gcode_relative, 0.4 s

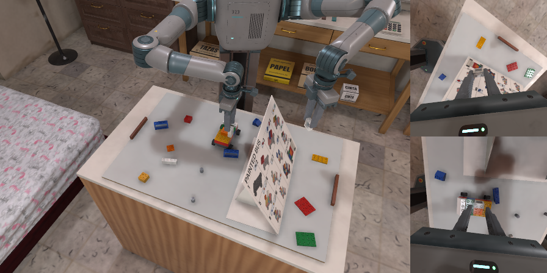R 583 -95 988, 0 0 -100, 91 -41 0, 41. L 681 191 1106, 1 0 -100, 96 29 1, 31. Base. Camera 1431 -172 1876, -66 -2 -75, -1 100 -2

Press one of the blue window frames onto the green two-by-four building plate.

T1 G91 G1 X-27.5 Y-87.0 Z-8.8 A0.0 B-0.2 C-12.9 S86.1
T2 G91 G1 X-88.1 Y-17.9 Z-17.7 A0.2 B0.2 C-10.0 S20.9
